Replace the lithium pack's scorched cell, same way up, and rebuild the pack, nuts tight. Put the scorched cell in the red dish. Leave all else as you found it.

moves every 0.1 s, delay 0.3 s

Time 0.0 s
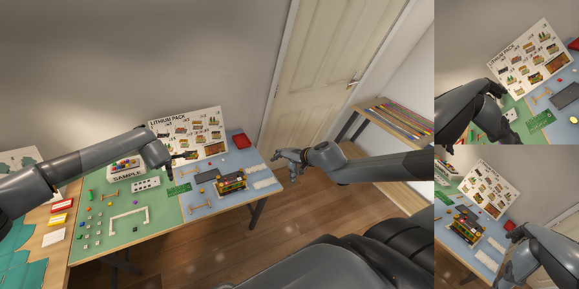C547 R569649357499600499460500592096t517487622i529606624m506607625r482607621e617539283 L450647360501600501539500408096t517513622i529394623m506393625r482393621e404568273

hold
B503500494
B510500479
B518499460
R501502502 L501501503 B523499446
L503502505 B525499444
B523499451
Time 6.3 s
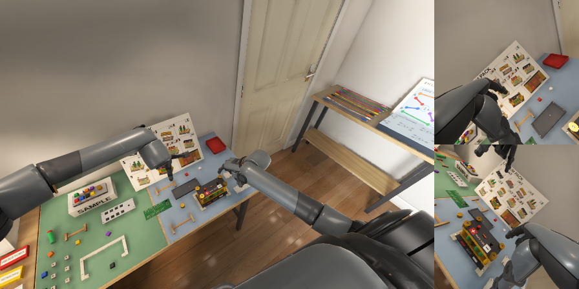C547 R515672363500600500427500568071t517487622i529605624m506544575r487540567e588612277 L450647360501600501539500408071t517513622i529395624m506456575r487460567e404568273

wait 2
L500499500
Re501503500 Le499501500
hold
Re502506500 Le498504500
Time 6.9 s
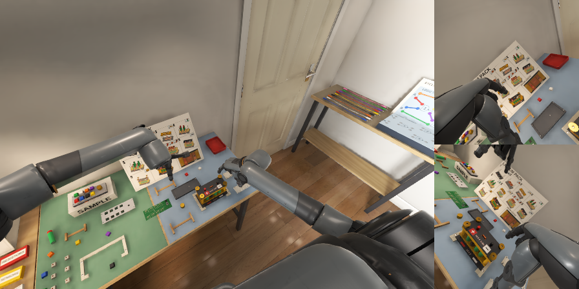C547 R515672363499600500427499568071t517487622i529605624m506544575r487540567e588612277 L450647360501600501539500408071t517513622i529395624m506456575r487460567e404568273

R500499500e502507501 Le498505500
Re502508501 Le498505499
Re502508501 Le498505500
Re503509501 Le497506500
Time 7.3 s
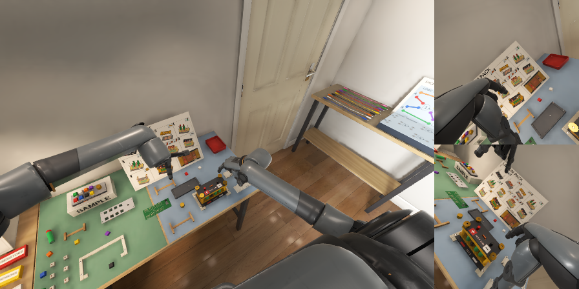C547 R515670363499600500427499568071t517487622i529605624m506544575r487540567e588611277 L450645360500600501539500408071t517513622i529395624m506456575r487460567e404566273

R500499500e503510502 Le497506500
Re503511502 Le497507500
Re503512502 Le497508499
Re503512503 Le497508499
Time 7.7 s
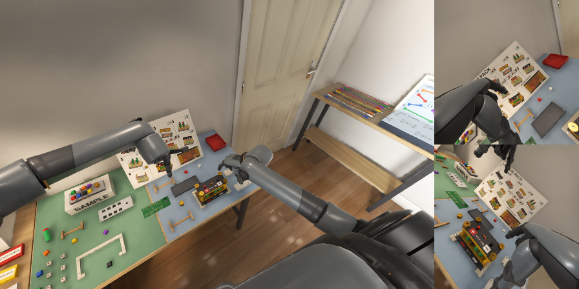C547 R515665363499600500427499568071t517487622i529605624m506544575r487540567e589610277 L450640360500600501539501408071t517513622i529395624m506456575r487460567e403564273

Re504513503 Le497508499
Re504514503 L500499500e497509499
Re503515504 Le497510499
R500499501e503516504 Le497510499
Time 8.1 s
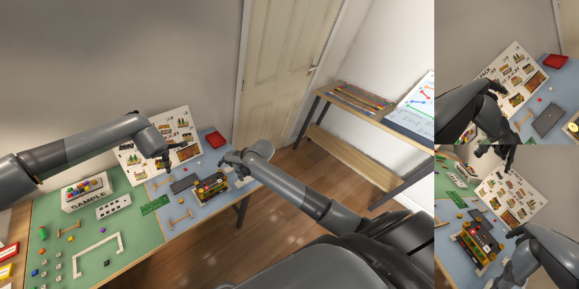C547 R515658363499600500427499568071t517487622i529605624m506544575r487540567e591609278 L450634360501600501539501408071t517513622i529395624m506456575r487460567e401561272

Re503516505 Le497511499
Re503516505 Le498511499
Re503516505 Le498511499
Re503516505 Le498511499
